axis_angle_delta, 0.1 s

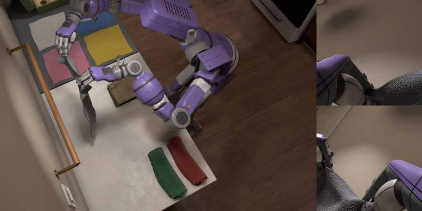R 654 -86 1298, 49 53 -69, 52 46 72, 0, tips 15 39 125, 20 55 126, 4 52 128, -13 47 122. L 650 81 1297, 88 -11 -46, -47 0 -88, 0, tips 14 -40 125, 22 -53 126, 4 -50 127, -13 -47 122. Base. Camera 666 801 2415, -20 -39 -90, -89 46 0

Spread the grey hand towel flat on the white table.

right position: 0.0 0.0 0.0; gripper: 0.0; thumb: 0.6 4.2 -2.5; index: -0.1 -2.6 -1.3; middle: 0.2 -1.9 -1.1; ring: 0.0 0.1 0.0
left position: 0.0 0.0 0.0; thumb: 0.7 -4.4 -2.6; index: -0.3 2.5 -1.3; middle: 0.1 1.5 -0.9; ring: 0.0 0.0 0.0
base: -0.1 0.1 0.0
